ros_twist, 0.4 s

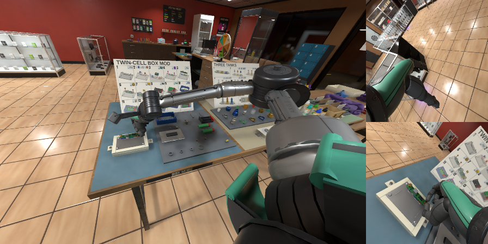R 535 -194 37, 6 1 -100, 100 -4 6, 0, tips 17 36 106, 19 56 108, 7 44 72, -9 41 65, -21 40 58. L 477 359 298, 0 0 -100, -85 -53 0, 96, tips 15 12 123, 21 -106 124, 4 -106 125, -13 -107 122, -28 -104 102. Base. Head -40 30. Camera 130 -59 400, 59 -56 -59, -64 -76 9

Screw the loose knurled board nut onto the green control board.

right_twist: {linear: {x: 0.000, y: 0.000, z: 0.000}, angular: {x: 0.00, y: 0.00, z: 0.00}}
right_gripper: {position: 0.004}
right_thumb: {thumb_x: -0.003, thumb_y: -0.018, thumb_z: 0.002}
right_index: {index_x: -0.003, index_y: 0.023, index_z: 0.004}
right_middle: {middle_x: 0.000, middle_y: 0.000, middle_z: 0.000}
right_ring: {ring_x: 0.000, ring_y: 0.000, ring_z: 0.000}
right_little: {little_x: 0.000, little_y: 0.000, little_z: 0.000}
left_twist: {linear: {x: 0.000, y: 0.000, z: 0.000}, angular: {x: 0.00, y: 0.00, z: 0.00}}
left_gripper: {position: 0.096}
left_thumb: {thumb_x: 0.000, thumb_y: 0.000, thumb_z: 0.000}
left_index: {index_x: 0.000, index_y: 0.000, index_z: 0.000}
left_middle: {middle_x: 0.000, middle_y: 0.000, middle_z: 0.000}
left_ring: {ring_x: 0.000, ring_y: 0.000, ring_z: 0.000}
left_little: {little_x: 0.000, little_y: 0.000, little_z: 0.000}
cmd_vel: {linear: {x: 0.000, y: 0.000}, angular: {z: 0.000}}
head: {pan: 0.00, tilt: 0.00}
